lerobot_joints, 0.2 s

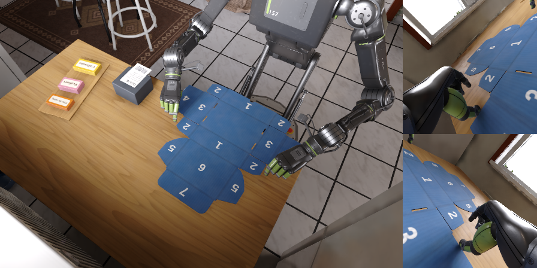R joints 5 28 -6 107 47 -51 -20, 503 -214 26, 31 17 -93, 82 45 36, 30, tips 15 16 124, 15 78 126, 6 43 74, -10 40 66, -21 40 59. L joints 10 38 -16 103 52 -43 -14, 515 215 26, 31 -19 -93, -80 48 -37, 29, tips 15 -16 125, 15 -78 125, 6 -44 75, -10 -40 66, -22 -40 59. Torso joints 403. Base. Camera 981 212 918, -44 -28 -85, -54 84 0
{"right_j1.pos": 4.9, "right_j2.pos": 27.7, "right_j3.pos": -5.9, "right_j4.pos": 106.8, "right_j5.pos": 46.6, "right_j6.pos": -51.1, "right_j7.pos": -19.5, "right_grip.pos": 31, "right_thumb_x.pos": 15.1, "right_thumb_y.pos": 16.0, "right_thumb_z.pos": 124.3, "right_index_x.pos": 14.9, "right_index_y.pos": 77.8, "right_index_z.pos": 125.7, "right_middle_x.pos": 6.4, "right_middle_y.pos": 43.4, "right_middle_z.pos": 74.2, "right_ring_x.pos": -9.7, "right_ring_y.pos": 40.0, "right_ring_z.pos": 66.2, "right_little_x.pos": -21.4, "right_little_y.pos": 39.5, "right_little_z.pos": 59.1, "left_j1.pos": 10.0, "left_j2.pos": 37.7, "left_j3.pos": -16.5, "left_j4.pos": 103.3, "left_j5.pos": 51.7, "left_j6.pos": -42.6, "left_j7.pos": -14.2, "left_grip.pos": 31, "left_thumb_x.pos": 14.7, "left_thumb_y.pos": -16.4, "left_thumb_z.pos": 124.7, "left_index_x.pos": 15.1, "left_index_y.pos": -77.9, "left_index_z.pos": 124.9, "left_middle_x.pos": 6.5, "left_middle_y.pos": -43.5, "left_middle_z.pos": 74.5, "left_ring_x.pos": -10.1, "left_ring_y.pos": -39.9, "left_ring_z.pos": 66.3, "left_little_x.pos": -21.6, "left_little_y.pos": -39.6, "left_little_z.pos": 59.1, "t1.pos": 403.3, "forward.pos": 0.0, "left.pos": 0.0, "turn_left.pos": 0.0}

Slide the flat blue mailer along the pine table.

{"right_j1.pos": 4.8, "right_j2.pos": 27.7, "right_j3.pos": -6.0, "right_j4.pos": 106.6, "right_j5.pos": 46.7, "right_j6.pos": -51.0, "right_j7.pos": -19.6, "right_grip.pos": 35, "right_thumb_x.pos": 16.2, "right_thumb_y.pos": 12.5, "right_thumb_z.pos": 124.1, "right_index_x.pos": 15.0, "right_index_y.pos": 77.9, "right_index_z.pos": 125.7, "right_middle_x.pos": 6.3, "right_middle_y.pos": 43.4, "right_middle_z.pos": 73.6, "right_ring_x.pos": -10.4, "right_ring_y.pos": 39.8, "right_ring_z.pos": 65.6, "right_little_x.pos": -21.2, "right_little_y.pos": 39.6, "right_little_z.pos": 59.0, "left_j1.pos": 9.8, "left_j2.pos": 37.8, "left_j3.pos": -16.6, "left_j4.pos": 103.0, "left_j5.pos": 51.9, "left_j6.pos": -42.4, "left_j7.pos": -14.5, "left_grip.pos": 35, "left_thumb_x.pos": 14.9, "left_thumb_y.pos": -11.5, "left_thumb_z.pos": 125.0, "left_index_x.pos": 15.1, "left_index_y.pos": -78.1, "left_index_z.pos": 124.9, "left_middle_x.pos": 6.5, "left_middle_y.pos": -43.5, "left_middle_z.pos": 74.8, "left_ring_x.pos": -10.1, "left_ring_y.pos": -39.9, "left_ring_z.pos": 66.5, "left_little_x.pos": -21.4, "left_little_y.pos": -39.6, "left_little_z.pos": 59.1, "t1.pos": 403.1, "forward.pos": 0.0, "left.pos": 0.0, "turn_left.pos": 0.0}
